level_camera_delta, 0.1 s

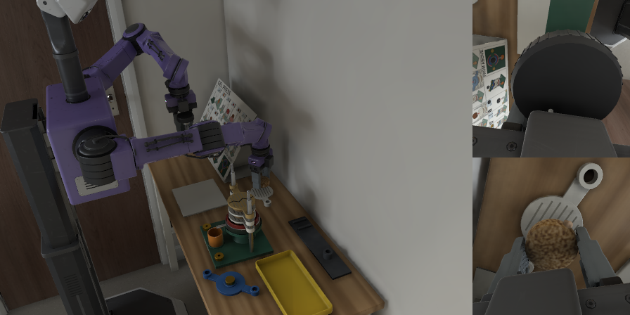R 36 920 1318, 0 100 0, -56 0 -83, 56. L -218 673 1303, 0 100 0, -95 0 -32, 31. Base. Camera 974, -3 52 85, 100 6 0

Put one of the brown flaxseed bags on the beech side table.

R499518500500500500498 L500499500499500500491
